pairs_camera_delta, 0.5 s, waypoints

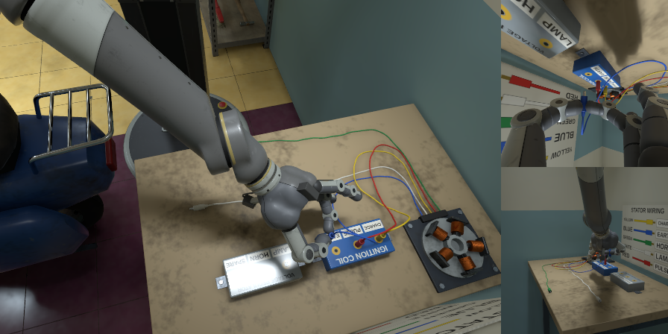R 148 130 576, 68 60 42, 39 -78 49, 4, tips 0 -15 158, 30 94 176, 0 12 161, -30 94 177. Camera 674, 4 -48 -88

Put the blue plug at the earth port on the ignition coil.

position x=+30 y=+21 z=+23 rotation rx=-1.1 ry=+5.3 rz=-0.6 grip=-4 thumb thumb_x=+0 thumb_y=+19 thumb_z=-14 index index_x=+0 index_y=-1 index_z=+1 middle middle_x=+0 middle_y=-32 middle_z=-25 ring ring_x=+0 ring_y=+0 ring_z=+0
